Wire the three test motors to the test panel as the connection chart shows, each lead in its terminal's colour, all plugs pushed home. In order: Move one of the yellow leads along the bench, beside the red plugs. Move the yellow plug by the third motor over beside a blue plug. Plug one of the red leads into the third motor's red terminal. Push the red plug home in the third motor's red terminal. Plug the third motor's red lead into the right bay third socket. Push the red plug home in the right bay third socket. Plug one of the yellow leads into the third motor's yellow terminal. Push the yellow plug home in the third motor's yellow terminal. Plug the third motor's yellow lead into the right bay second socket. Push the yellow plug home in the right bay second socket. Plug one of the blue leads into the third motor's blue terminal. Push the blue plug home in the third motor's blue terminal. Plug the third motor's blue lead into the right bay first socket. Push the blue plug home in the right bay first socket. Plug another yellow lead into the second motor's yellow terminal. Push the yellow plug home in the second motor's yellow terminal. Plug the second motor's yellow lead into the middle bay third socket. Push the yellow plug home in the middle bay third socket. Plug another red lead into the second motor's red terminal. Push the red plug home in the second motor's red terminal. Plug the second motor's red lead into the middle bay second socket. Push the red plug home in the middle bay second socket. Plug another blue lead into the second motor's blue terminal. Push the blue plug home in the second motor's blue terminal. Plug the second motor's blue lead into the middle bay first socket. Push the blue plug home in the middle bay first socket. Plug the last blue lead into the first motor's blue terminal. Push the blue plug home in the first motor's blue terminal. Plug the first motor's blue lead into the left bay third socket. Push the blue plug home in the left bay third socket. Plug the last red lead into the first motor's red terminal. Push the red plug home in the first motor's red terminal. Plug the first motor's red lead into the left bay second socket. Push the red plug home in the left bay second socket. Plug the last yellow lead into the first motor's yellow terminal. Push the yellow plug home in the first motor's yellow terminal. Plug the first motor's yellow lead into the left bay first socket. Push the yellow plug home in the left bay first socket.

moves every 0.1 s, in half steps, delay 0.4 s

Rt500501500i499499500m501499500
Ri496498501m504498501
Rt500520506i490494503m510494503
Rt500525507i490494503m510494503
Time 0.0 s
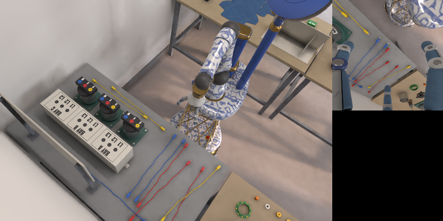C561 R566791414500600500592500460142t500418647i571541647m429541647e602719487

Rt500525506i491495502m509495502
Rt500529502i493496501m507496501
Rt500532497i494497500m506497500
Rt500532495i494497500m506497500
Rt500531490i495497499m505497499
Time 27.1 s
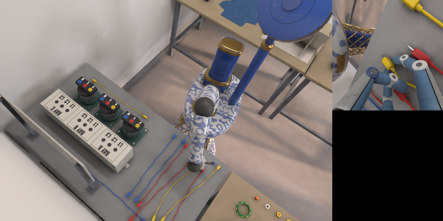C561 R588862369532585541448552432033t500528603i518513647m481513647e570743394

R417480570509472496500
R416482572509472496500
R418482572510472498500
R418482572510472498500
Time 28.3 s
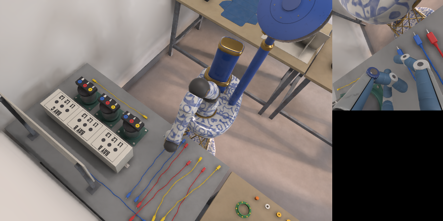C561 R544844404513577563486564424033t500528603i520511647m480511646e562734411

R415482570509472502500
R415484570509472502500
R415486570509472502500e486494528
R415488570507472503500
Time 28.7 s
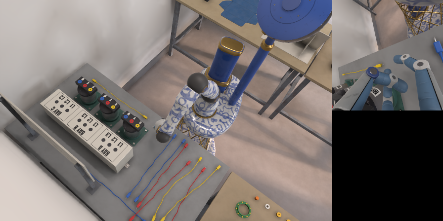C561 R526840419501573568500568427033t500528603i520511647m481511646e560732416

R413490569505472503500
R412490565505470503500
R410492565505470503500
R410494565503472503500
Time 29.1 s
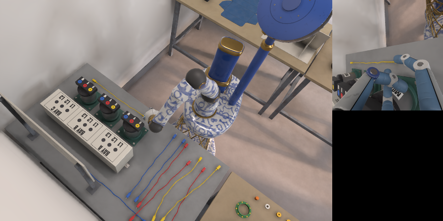C561 R505837436486569571515572433033t500528603i520511647m481511646e557731423

R410494565501474504500
R410496563500472502500
R408498564500472502500
R408502564500472502500
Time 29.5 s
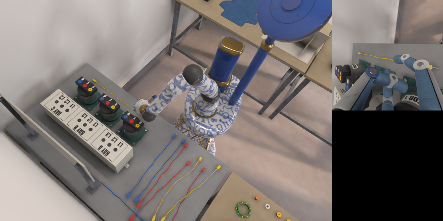C561 R489835448473567569526574438033t500528603i520511647m481511646e554731427

R410504565500472502500
R410510565500472502500
R411514567498472500500e457526538
R412520567498470498500e455532545
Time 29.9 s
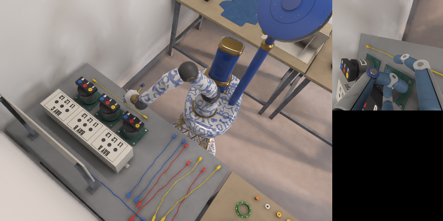C561 R467834463459567562537575445033t500528603i520511647m481511646e547734433

R415528568498470498500e453538545
R419534567496472499500
R419538567496472499500
R422542565498472498500
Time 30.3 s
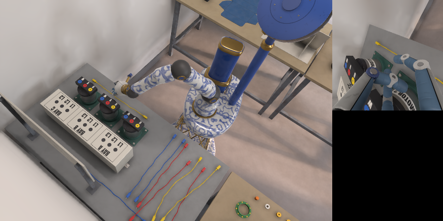C561 R450836475450567555546574452033t500528603i520511647m481511646e541738438

R430550555498478498500
R442556542498484498500
R459556528
R473550516
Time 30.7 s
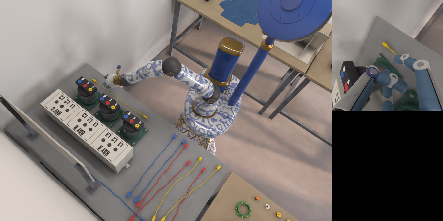C561 R431844491441569541557572461033t500528603i520511647m481511646e528751453

R484530503
R494512501
hold
hold
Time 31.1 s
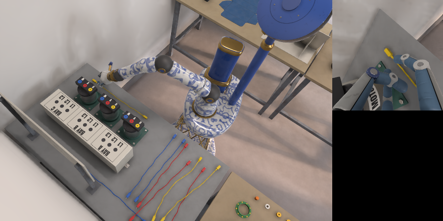C561 R421856499439571535562571465033t500528603i520511647m481511646e521762462

R484508503
R469516509498500500500
R466520512
R472520510
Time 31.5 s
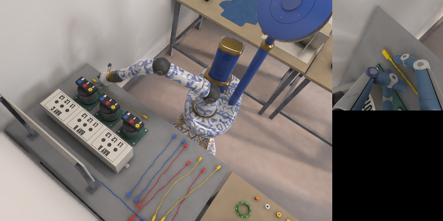C561 R419858499438570535562571466033t500528603i520511647m481511646e520764461

R479522509
R486520509
R493512504
hold
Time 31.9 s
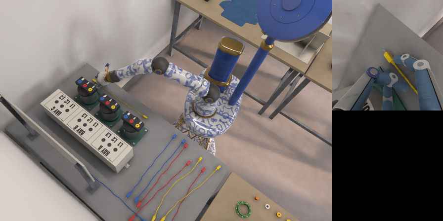C561 R414862501439571535562570465033t500528603i520511647m481511646e518772468

Ri500501500m499501500
Ri500502500m499502501
Ri492497501m507497501
Ri489495498m510495498
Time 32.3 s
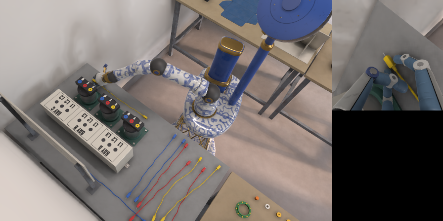C561 R411865502438571534562571465032t500528603i520511646m481511646e517775469

hold
hold
hold
hold
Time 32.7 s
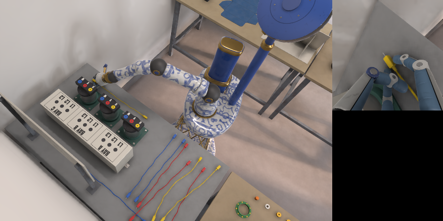C561 R412865502438571534561571465029t500528603i517510647m483510647e517775469

hold
hold
hold
hold
Ri491495498m509496498
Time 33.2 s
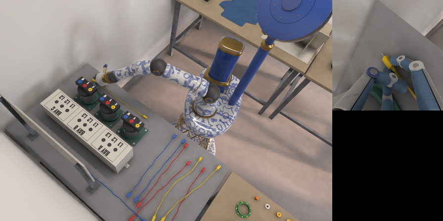C561 R411865502438571534561571465023t500528603i513507646m486507646e517775469

Ri485492491m515492491
Ri485493491m515493491
Ri486497492m514496492
Ri486500494m513500494
Ri486501494
Rt500500498
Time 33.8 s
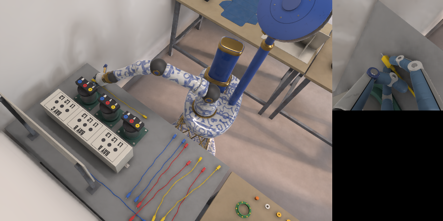C561 R411865502438571534561571465020t500528603i513504646m487504646e517775469

hold
hold
R502486498500500498500
R505472497
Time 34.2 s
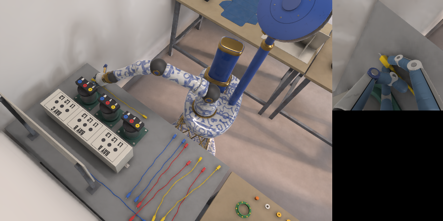C561 R411865502438571534561571465019t500528603i512502645m487503645e517775469

R513464493497504497500
R520462487497510495500
R529460483497514495500
R534458478497516495500
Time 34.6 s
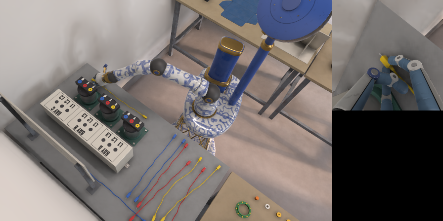C561 R411864502438571534562570465019t500528601i512502645m487503645e517775469

R537448475496518493500
R541436472494520493500
R548426469494524491500
R556422465492528490500
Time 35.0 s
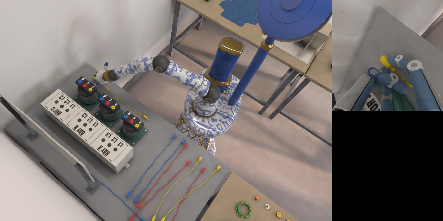C561 R416857499442573536561568460019t500528601i512502645m487503645e520767469

R563422459492534490500
R563426459492534490500
R541454472494522493500
R516482490497510497500
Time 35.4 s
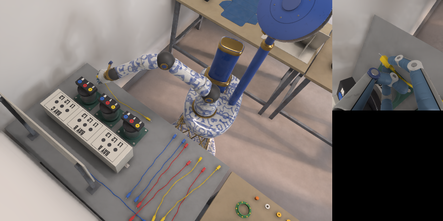C561 R425844494451577541558564449019t500528601i512502645m487503645e526755465

hold
hold
hold
R529468483495514497500e516482498
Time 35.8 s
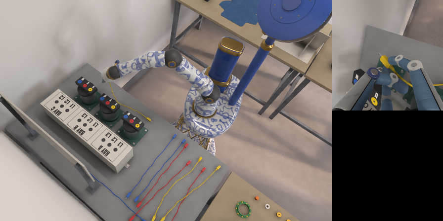C561 R437830486464582545549558435019t500528601i512502645m487503645e533745460

R558436465490530494500e532464489
R572420455488538494500e539460481
R570422454488538492500
R570422456488538492500
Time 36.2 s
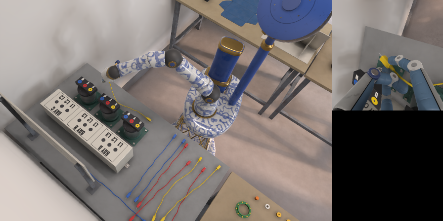C561 R437830486466582546548557433019t500528601i512502645m487503645e534744460

R572422455488538494500
R567424458488536494500
R561426462488534494500
R552430468489530496500
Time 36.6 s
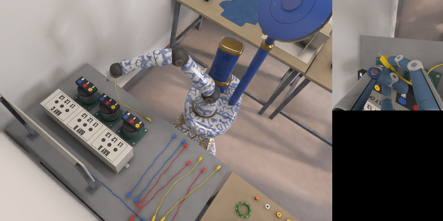C561 R452813477481587545531549419019t500528601i512502645m487503645e543736456

R547434471489526496500
R541440474491524498500
R539444475491524498500
R534446478491522498500
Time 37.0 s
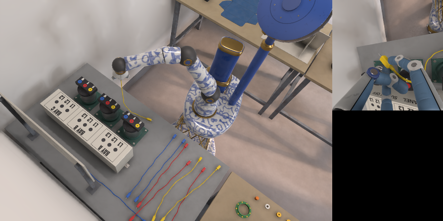C561 R466798468493591541511542410019t500528601i512502645m487503645e551730453

R529450483493518497500
R522452487494514499500
R519456485494512499500
R522462481494510499500
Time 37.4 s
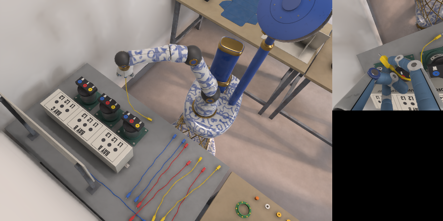C561 R474787463499593537498537407019t500528601i512502645m487503645e555728452

R529468473494508499500
R536472467492506502500
R539474465492506502500
R541474462490506500500
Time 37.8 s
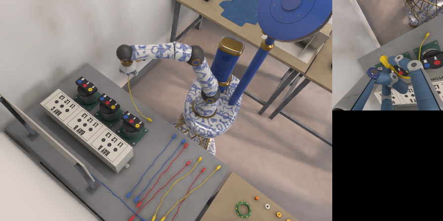C561 R480776459504595531487532406019t500528601i512502645m487503645e558726451

R544472457490506500500
R552474449490506500500
R563476441488506503500
R569480433486506503500
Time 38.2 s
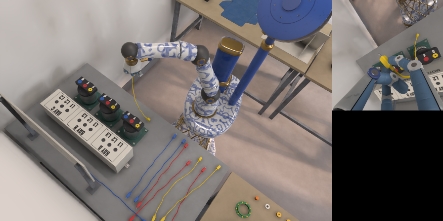C561 R486771453504596527483527405019t500528601i512502645m487503645e563724449

R571482431486506501500
R568484429486506501500
R565484426486504501500
R563484422484506503500
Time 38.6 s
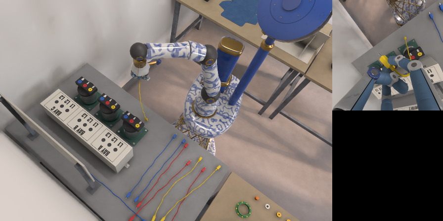C561 R497765443503598520478520404019t500528601i512502645m487503645e573721448

R556486420484506503500
R547488424484506503500
R538490430486506501500
R532490433486506503500
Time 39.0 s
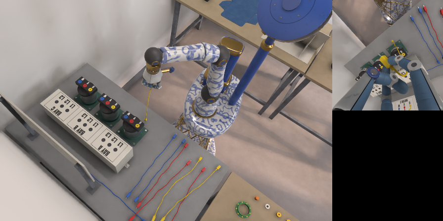C561 R512762427502599510474510404019t500528601i512502645m487503645e586719446

R528490432486504503500
R521492430486504503500
R512494428486506503500
R501498424485508505500
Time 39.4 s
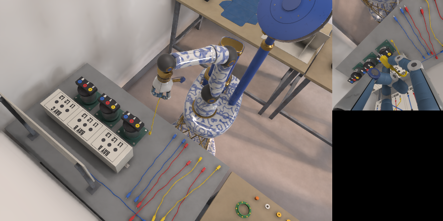C561 R522759411499600500470500405019t500528601i512502645m487503645e593718445

R491498424485508505500
R481500424485506505500
R471504427485506505500
R464504430487508505500
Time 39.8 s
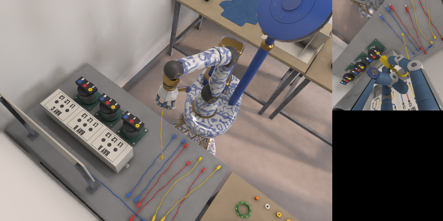C561 R527758396496600492466491406019t500528601i512502645m487503645e594718445

R458506433487508505500
R453508435487506507500e446510488
R450508433487506507500e442512486
R443506431485508507500e438518479
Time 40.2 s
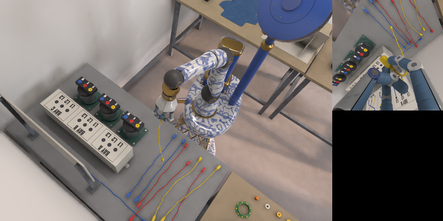C561 R523758380492598482462481410019t500528601i512502645m487503645e587719443

R440508423485508507500
R438510417486508509500
R438510417486510509500
R438510417486510509500
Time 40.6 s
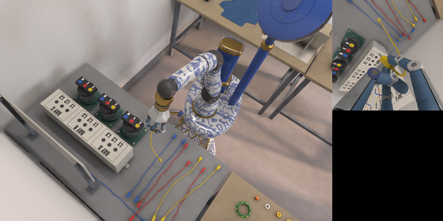C561 R514759366488596475458472414019t500528601i512502645m487503645e575721439

R439512421486510509500
R449532438491508506500
R467552462500508502500
R494566501509504496500
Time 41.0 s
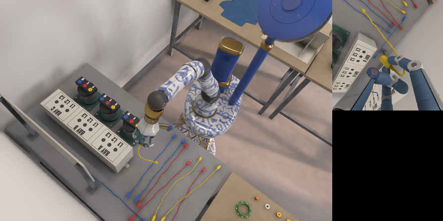C561 R502761349482593467454463420019t500528601i512502645m487503645e561727431

R520574534516502490500
R533576554520500487500
R535576556522500487500
R535576556523500485500
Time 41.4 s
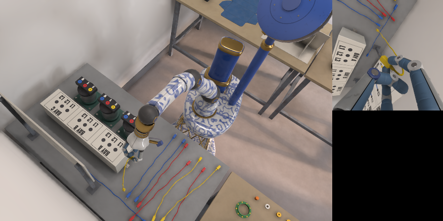C561 R492767336477591465450458424019t500528601i512502645m487503645e553735421

R537576555523500485500
R537574555523500485500e497496513
R535576554523500485500
R535576554523500485500
